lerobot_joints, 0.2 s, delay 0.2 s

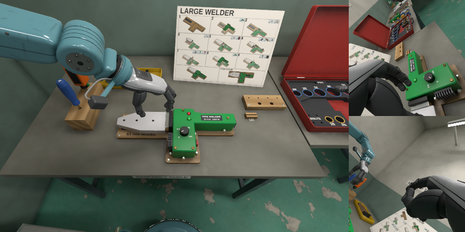R joints -9 83 7 90 1 65 73, 462 -371 975, 37 72 -58, 26 52 81, 0, tips 33 78 95, 29 110 121, 6 40 65. L joints 131 43 -124 124 91 -31 15, 447 88 925, 0 -1 -100, -44 90 -1, 57, tips 15 -10 125, 24 -83 125, 6 -83 125. Torso joints 222. Base. Head 6 53. Camera 178 8 1266, 59 6 -80, 10 -100 0
{"right_j1.pos": -9.4, "right_j2.pos": 82.6, "right_j3.pos": 7.0, "right_j4.pos": 90.0, "right_j5.pos": 1.4, "right_j6.pos": 65.0, "right_j7.pos": 73.3, "right_grip.pos": 0, "right_thumb_x.pos": 32.5, "right_thumb_y.pos": 77.8, "right_thumb_z.pos": 94.6, "right_index_x.pos": 28.8, "right_index_y.pos": 109.7, "right_index_z.pos": 121.3, "right_middle_x.pos": 5.6, "right_middle_y.pos": 39.8, "right_middle_z.pos": 64.5, "left_j1.pos": 130.9, "left_j2.pos": 42.8, "left_j3.pos": -124.3, "left_j4.pos": 123.6, "left_j5.pos": 91.4, "left_j6.pos": -31.0, "left_j7.pos": 14.8, "left_grip.pos": 60, "left_thumb_x.pos": 15.0, "left_thumb_y.pos": -10.3, "left_thumb_z.pos": 124.6, "left_index_x.pos": 23.6, "left_index_y.pos": -82.6, "left_index_z.pos": 125.3, "left_middle_x.pos": 6.2, "left_middle_y.pos": -83.0, "left_middle_z.pos": 125.1, "t1.pos": 221.5, "forward.pos": 0.0, "left.pos": 0.0, "turn_left.pos": 0.0, "pan.pos": 5.7, "tilt.pos": 53.4}

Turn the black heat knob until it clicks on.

{"right_j1.pos": -9.6, "right_j2.pos": 82.6, "right_j3.pos": 7.3, "right_j4.pos": 90.1, "right_j5.pos": 1.3, "right_j6.pos": 64.9, "right_j7.pos": 73.4, "right_grip.pos": 0, "right_thumb_x.pos": 32.5, "right_thumb_y.pos": 77.8, "right_thumb_z.pos": 94.5, "right_index_x.pos": 29.0, "right_index_y.pos": 110.4, "right_index_z.pos": 120.9, "right_middle_x.pos": 5.6, "right_middle_y.pos": 39.8, "right_middle_z.pos": 64.4, "left_j1.pos": 132.5, "left_j2.pos": 49.9, "left_j3.pos": -123.3, "left_j4.pos": 125.9, "left_j5.pos": 90.4, "left_j6.pos": -35.8, "left_j7.pos": 16.9, "left_grip.pos": 60, "left_thumb_x.pos": 14.5, "left_thumb_y.pos": -10.7, "left_thumb_z.pos": 124.5, "left_index_x.pos": 23.6, "left_index_y.pos": -82.8, "left_index_z.pos": 125.3, "left_middle_x.pos": 6.3, "left_middle_y.pos": -83.4, "left_middle_z.pos": 124.9, "t1.pos": 221.1, "forward.pos": 0.0, "left.pos": 0.1, "turn_left.pos": 0.0, "pan.pos": 5.8, "tilt.pos": 53.4}
